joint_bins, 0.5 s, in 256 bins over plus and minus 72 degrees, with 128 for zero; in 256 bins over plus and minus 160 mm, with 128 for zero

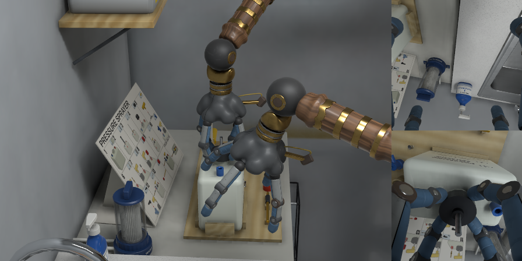R joints -22 88 -128 62 107 -56 0, 585 297 216, 0 -1 -100, 18 98 -1, 51, tips 0 -33 178, 36 -1 178, 0 37 178, -35 0 178. L joints -49 -51 69 132 44 -81 -10, 402 543 268, 36 5 -93, -91 23 -35, 195, tips 0 110 179, 110 0 179, 0 -110 179, -110 0 179. Torso joints 637. Base. Camera -191 1672 1084, 47 -76 -45, -86 -52 -3

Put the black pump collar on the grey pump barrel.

125 131 120 128 137 133 219 47 128 128 128 128 129 128 128 128 128 128 127 127 128 128 128 128 128 128 128 255 128 128 128 128 128 128 128 128 128 128 128 128 129 128 128 128
